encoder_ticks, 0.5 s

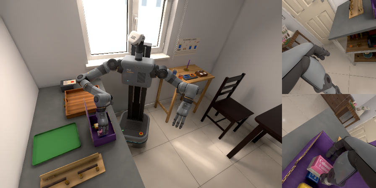R joints 38 60 -47 122 42 -67 28, 572 -150 73, 10 -17 -98, 83 56 -1, 45, tips 16 16 124, 26 78 125, 6 78 124, -13 40 67. L joints 2 61 21 130 72 -89 10, 481 358 202, 0 0 -100, -94 34 0, 96, tips 17 13 122, 29 -106 123, 6 -107 125, -18 -107 121. Torso joints 564. Base. Camera 1098 133 860, -78 -6 -62, -14 99 9
2478,2732,1519,3431,2526,1290,2364,45,16,16,124,26,78,125,6,78,124,-13,40,67,2069,2742,2291,3526,2871,1041,2159,96,17,13,122,29,-106,123,6,-107,125,-18,-107,121,564,0,0,2048

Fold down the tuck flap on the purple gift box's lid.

2571,2773,1644,3480,2757,1192,2342,58,16,8,124,27,86,125,6,86,124,-13,40,67,2069,2741,2291,3526,2871,1041,2159,96,17,13,122,29,-106,123,6,-107,125,-18,-107,121,564,0,0,2048
